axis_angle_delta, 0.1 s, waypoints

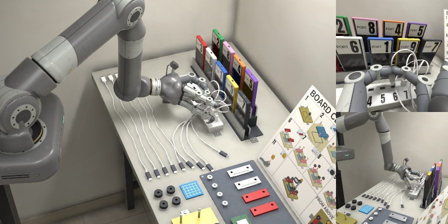R 628 369 89, 98 8 -17, 9 -100 2, 0, tips 0 -12 158, 30 126 156, 0 7 161, -30 125 157. Base. Camera 361 -1024 1251, 7 74 -67, 100 -9 1

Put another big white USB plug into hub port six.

position: -0.1 0.6 -1.2; rotation: -0.03 0.01 1.00 0.5; thumb: 0.0 1.5 -1.0; index: 0.0 0.0 0.0; middle: 0.0 -2.5 -1.9; ring: 0.0 0.1 -0.1
base: 0.1 0.0 -0.1
